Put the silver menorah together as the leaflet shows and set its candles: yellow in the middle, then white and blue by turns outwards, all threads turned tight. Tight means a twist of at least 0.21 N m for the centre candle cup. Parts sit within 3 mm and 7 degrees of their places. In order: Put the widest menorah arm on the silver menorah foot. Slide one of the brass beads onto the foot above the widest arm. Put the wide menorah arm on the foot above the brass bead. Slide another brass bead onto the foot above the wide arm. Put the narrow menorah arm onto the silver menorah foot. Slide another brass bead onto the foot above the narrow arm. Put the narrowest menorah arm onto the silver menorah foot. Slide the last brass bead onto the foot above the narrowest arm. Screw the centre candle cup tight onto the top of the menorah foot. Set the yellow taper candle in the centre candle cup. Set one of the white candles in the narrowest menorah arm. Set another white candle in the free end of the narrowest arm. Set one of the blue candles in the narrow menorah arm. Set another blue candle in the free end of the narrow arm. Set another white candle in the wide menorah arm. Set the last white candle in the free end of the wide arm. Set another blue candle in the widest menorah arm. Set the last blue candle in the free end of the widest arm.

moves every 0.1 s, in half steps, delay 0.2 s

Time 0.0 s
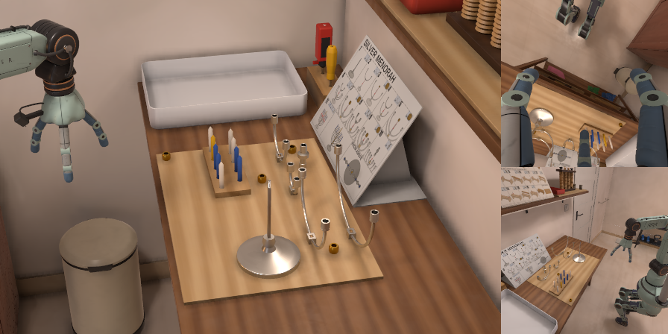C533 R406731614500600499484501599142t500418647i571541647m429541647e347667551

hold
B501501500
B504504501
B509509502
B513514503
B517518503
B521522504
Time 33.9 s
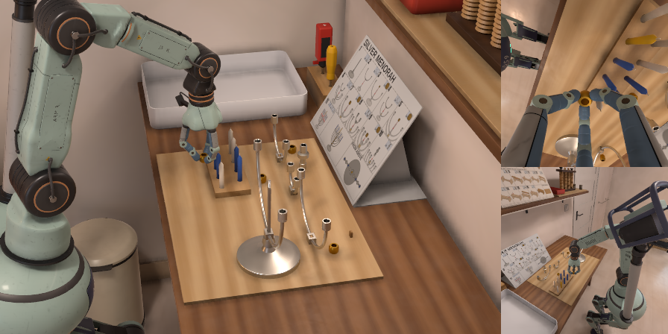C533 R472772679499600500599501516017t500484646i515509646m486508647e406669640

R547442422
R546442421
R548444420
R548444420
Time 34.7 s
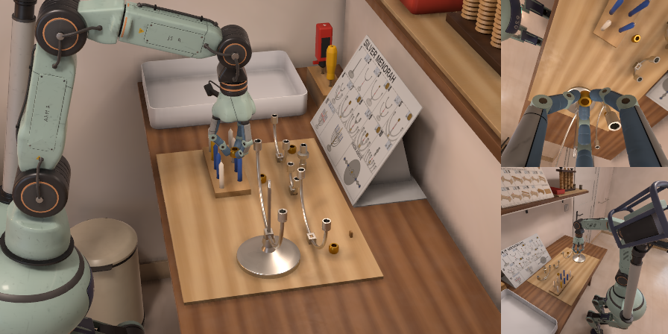C533 R491747645499600500599501516017t500484646i515509646m486508647e406669638

R550456418
R548464418
R545482425
R539502434
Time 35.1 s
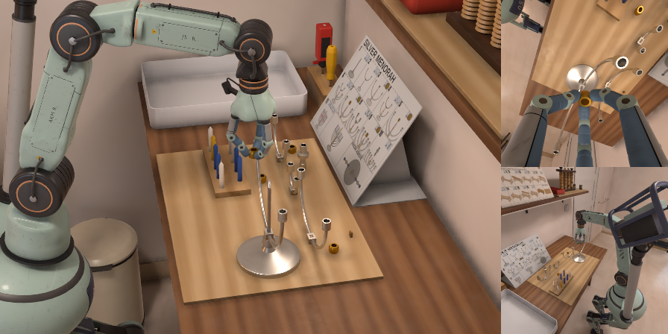C533 R502737627499600500599501516017t500484646i515509646m486508647e415672636

R524520458
R510528481
R503520495t500510495i488492493m514492492
R500508500t500508496i491493495m512494494
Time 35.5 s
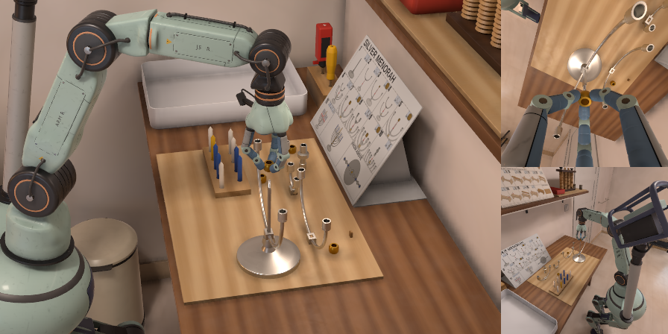C533 R509738615499600500599501516017t500484646i515509646m486508647e424675633

hold
hold
Rt500509496i490494495
hold
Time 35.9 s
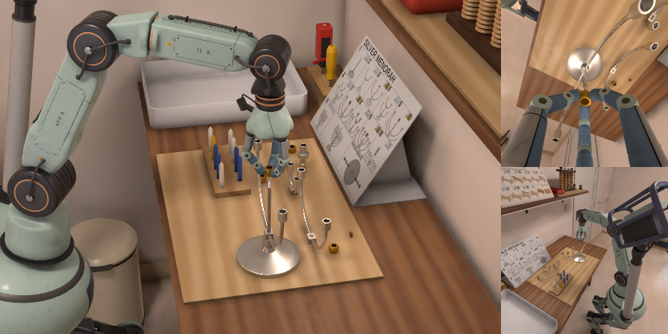C533 R509740615499600500599501516017t500484646i516508646m486508647e424675633

hold
R500502500500498500500
R500506498
R500510498502500500500
R500512498
R500512500
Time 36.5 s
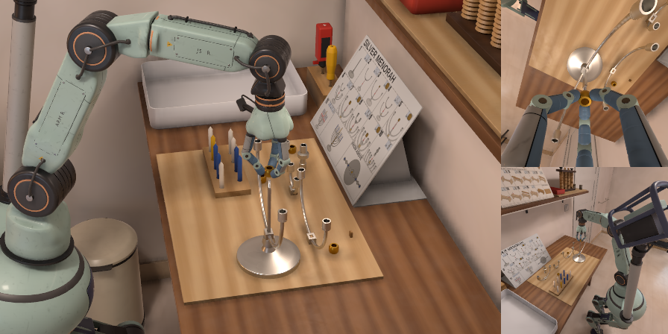C533 R509740615499600500599501517017t500484646i516508646m486508647e424675633

R500510500m511493494
R500510500
R500512500
R500512500
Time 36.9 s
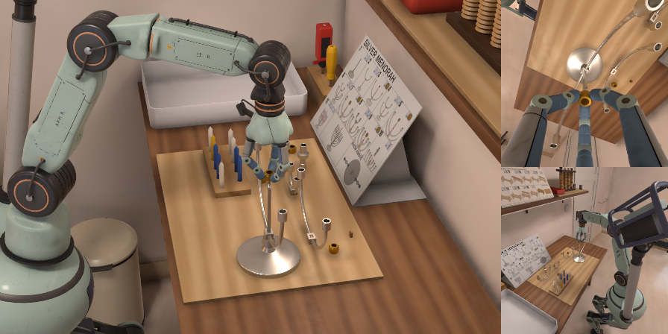C533 R509743615500600500599500517017t500484646i516508646m486508647e424675632

R500512500
R500510500
R500510500
R500512500
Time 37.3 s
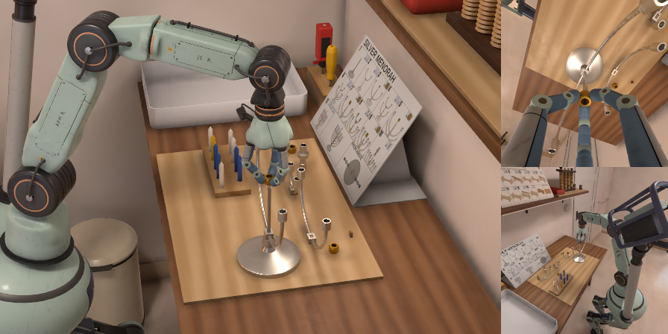C533 R509746615500600500599500516017t500484646i516509646m486508647e424675632

R500512500
R500510500
hold
hold
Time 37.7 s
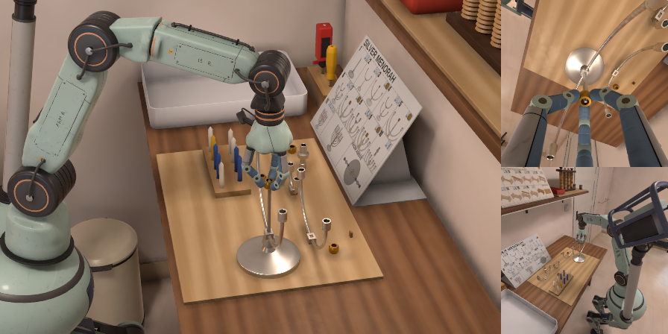C533 R509748615500600500599500516017t500484646i516509646m486508647e424676632

R500502500
R500518500
R500534500
R500548500
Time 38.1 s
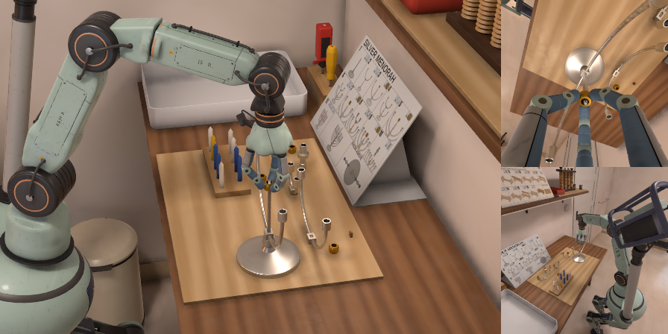C533 R509750615500600500599500516017t500484646i516509646m486508647e425676632

R500556500
R500558500498500500500
R500558500t500510496i488493494m513492493
R500546500i488494494m512492494
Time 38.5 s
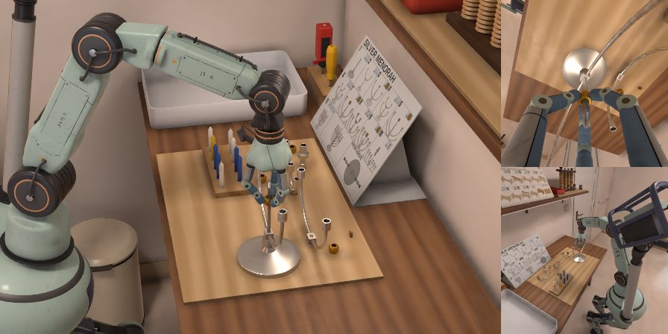C533 R509759615500600500599500516017t500484646i516509646m486508647e426676632

R500534500t500509496i489494494m511493494
R498518500
hold
hold
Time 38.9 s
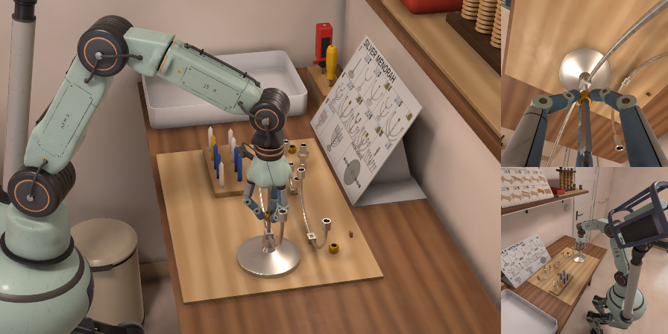C533 R509770615499600500599501516017t500484646i515509646m486508647e429678632

Rt500507497i492495496m509495495
Rt500502499i497498499m503498499
Rt500499500i501500500m499500500
Rt500497500i503501500m497501500
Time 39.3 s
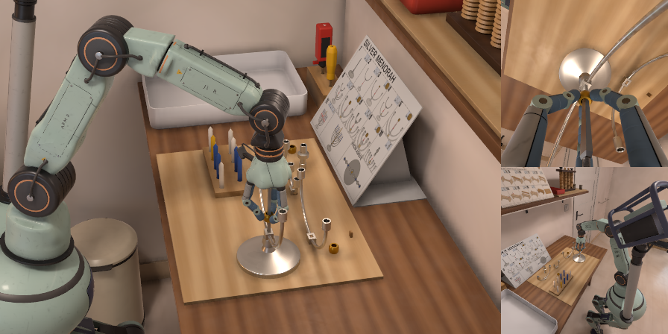C533 R509770615499600500599501517018t500484646i515509646m486508647e429678632

Rt500495500i504502500m496502500
Rt500493500i506504500m493504500
Rt500495500i503502500m495503500
hold
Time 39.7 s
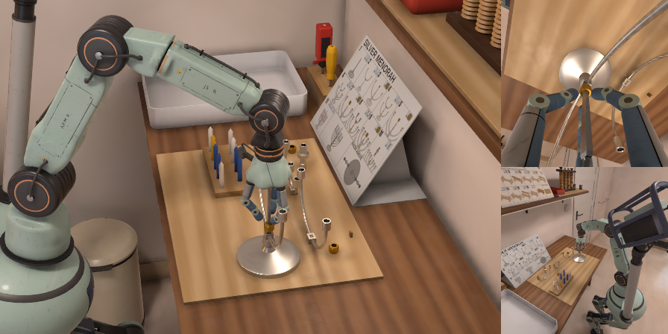C533 R509770615499600500599501516026t500479647i519511646m482509647e429678632

hold
hold
R500478500
R500452500t500494500i505503500m495503499
R502424500500498500500t500491500i507504500m493505499
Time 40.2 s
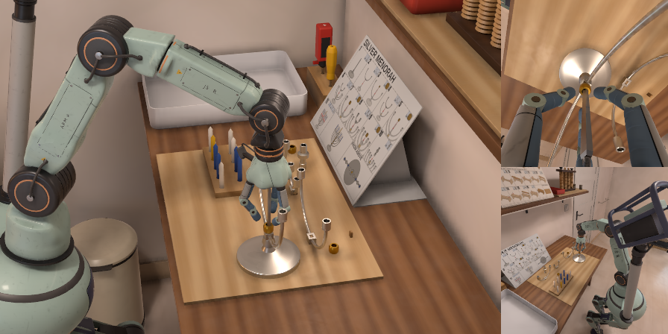C533 R509770615499600500599501516034t500475647i521512646m478512647e429678632

R504408501t500493500m494504500
R509402506
R514404509
R524426515
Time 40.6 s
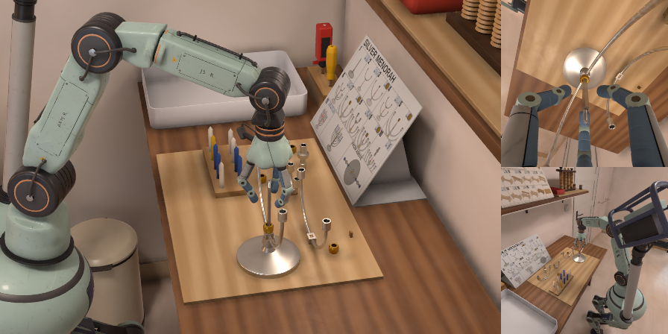C533 R509755615499600500598501517047t500468647i527516646m473516646e426676632

R533454520500498500500
R542502526
R547542531
R549570530
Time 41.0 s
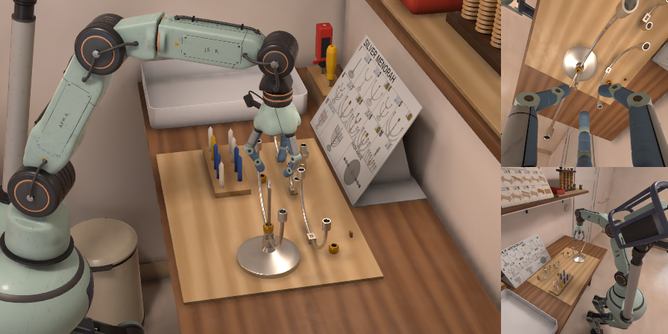C533 R514739618500600499598501518050t500467647i528516646m472516647e428678632

R547586529
R542592526
R540596524500498500500
R536598523
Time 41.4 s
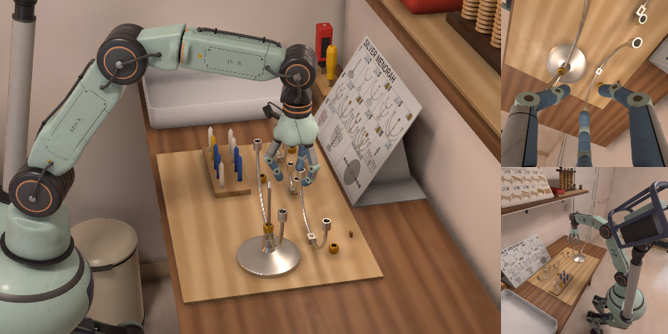C533 R524752624499600499598501518050t500467647i528516646m472516647e438684633

R531598520
R521596514
R514594507502498498500
R507582505
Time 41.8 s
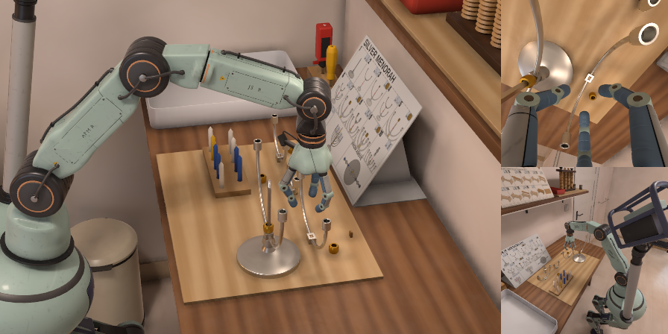C533 R532773629498600499598502519050t500467647i528516646m471516647e448692634

R502564502
R500548502
R500538500
R500522500
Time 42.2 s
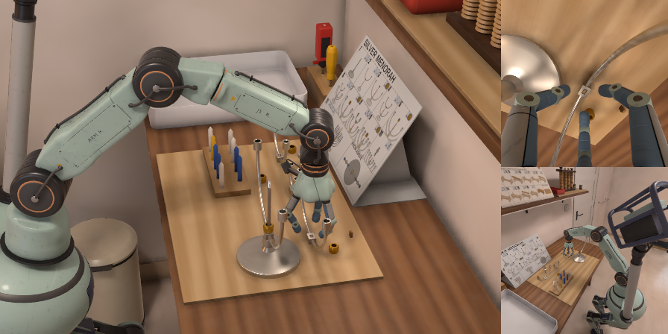C533 R534789630499600500598501520050t500467647i528516646m471516647e453697635

R500508500
hold
hold
hold
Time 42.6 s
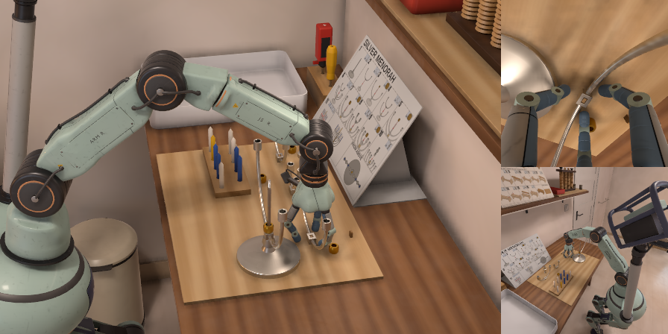C533 R534796630499600500598501520050t500467647i528516646m471516647e455698635

Rt500505500i496498500m505498500
hold
Rt500505500i496498500m505497500
Rt500505500i496498500m504497500
Rt500505500i496498500m504497500
Rt500505500i496498500m505497500
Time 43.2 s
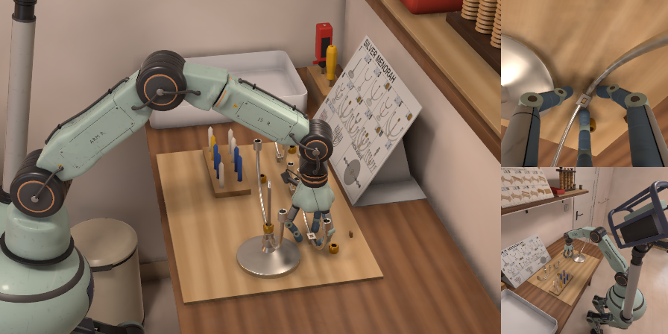C533 R534796630499600500598501520042t500471647i525515646m475515647e455698635

Rt500505500i496498500m505498500
Rt500505500i496498500m505497500
Rt500505500i496497500m505497500
Rt500505500i496497500m501499499
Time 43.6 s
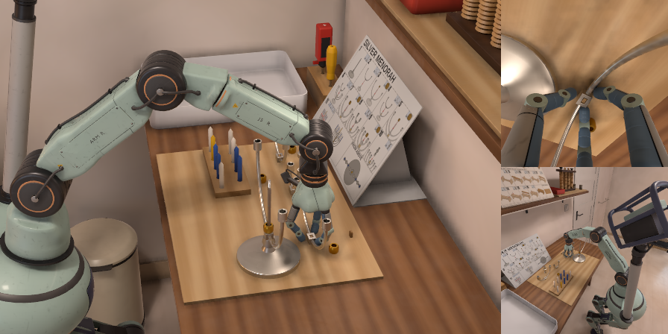C533 R534796630499600500598501520029t500478647i520512646m481511647e455698635

Rt500505500i496497500m500500499
Rt500501500i499499500m503498499
Rt500508496i490494494m514492494
Rt500514492i482489489m521487488
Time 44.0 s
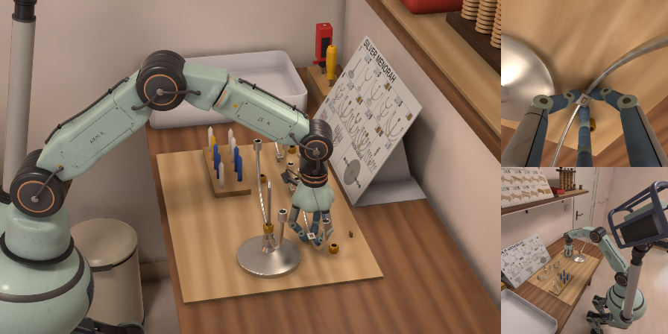C533 R534796630499600500598501520022t500484647i517510647m482510647e455698635

Rt500514492i481489489m521488488
hold
Rt500514493i481489489m521488488
Ri480489488
Rt500515492m522488487
R500488500i479489488
R500468500i479488487m523488486
R498448500t500517491i477488486m525487485
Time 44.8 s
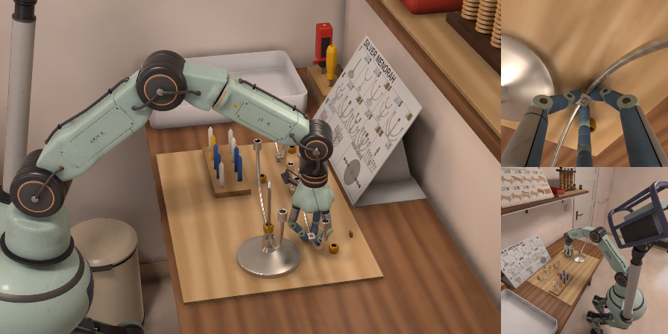C533 R534796630499600500598501520019t500485646i516509646m484509646e455698635

R498432498t500518490i476487485m526486484
R495416497t500519489i474486483m527485482
R491402494500502500500
R484396491i474487483
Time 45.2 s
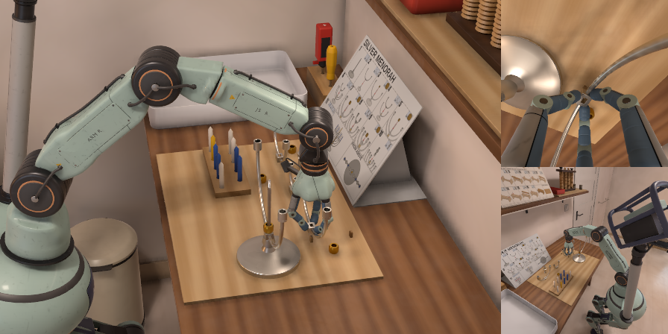C533 R534788630499600500598501520019t500485646i516509646m484509646e452695635

R477398487
R469402480498502502500
R460406474
R450412468500502500500
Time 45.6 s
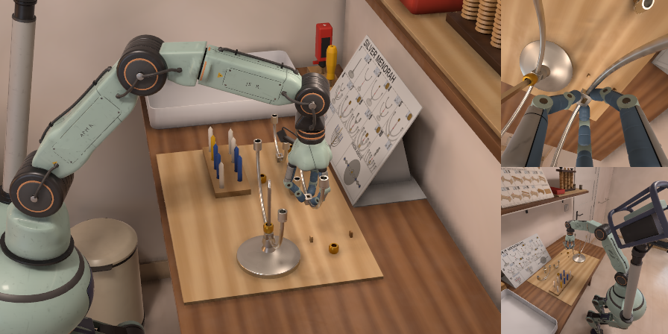C533 R530765628500600500598500519018t500485646i516509646m484509646e445689634

R441422464
R437436462
R439448462
R451470470498502502500
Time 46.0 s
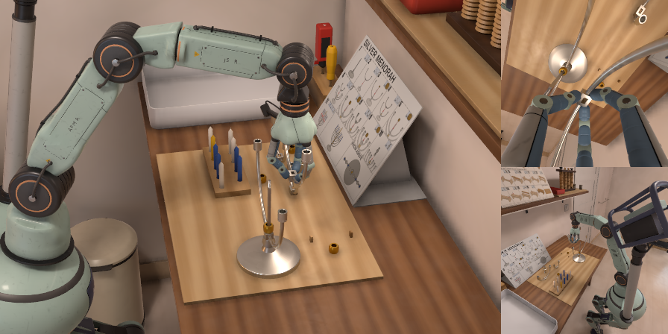C533 R520746622500600500598500517018t500485646i516509646m484509646e434681633

R472496482
R488508492
hold
hold
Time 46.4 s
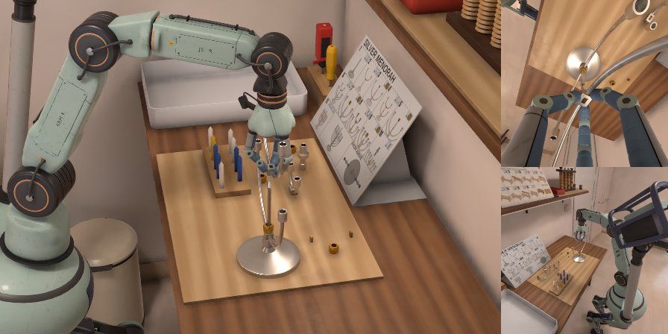C533 R510740615500600499599501517018t500485646i516509646m484509646e425676633

hold
hold
hold
hold
hold
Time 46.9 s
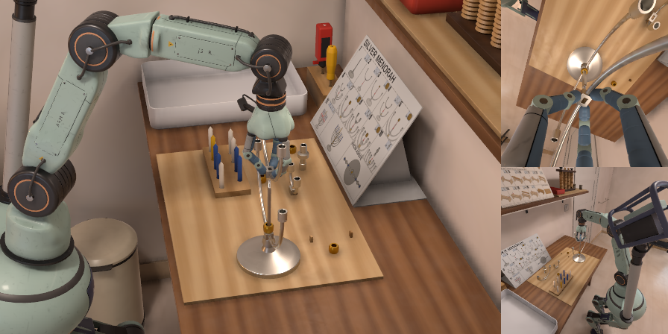C533 R509740615499600499599501517018t500485646i516509646m484509646e424676633

R500502498
R500506498502498498500i473488482m527486482
R500508498
R500508500
R500510500
R500510500
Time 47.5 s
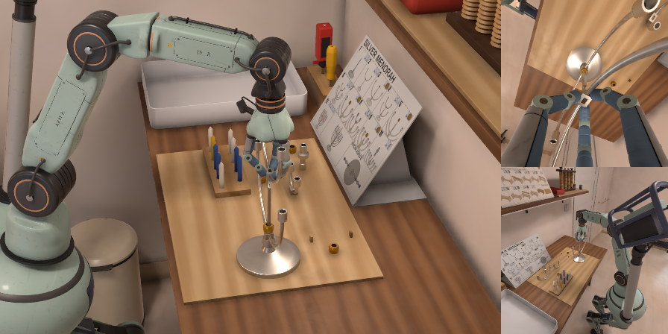C533 R509742615500600500598500518018t500486646i516510646m484509646e424675633

R500510500
R500510500
R500510500
R500510500
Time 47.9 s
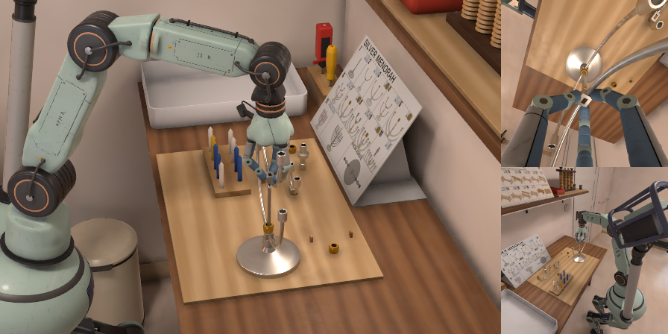C533 R509744615500600500598500518018t500486646i516510646m484509646e424675633

R500510500
R500510500
R500510500
R500510500
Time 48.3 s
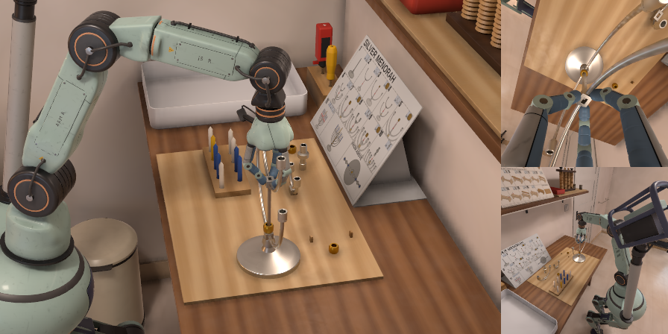C533 R509747615500600500598500518018t500486646i516510646m484509646e424676632

R500508502m528487483
R500498500
hold
hold
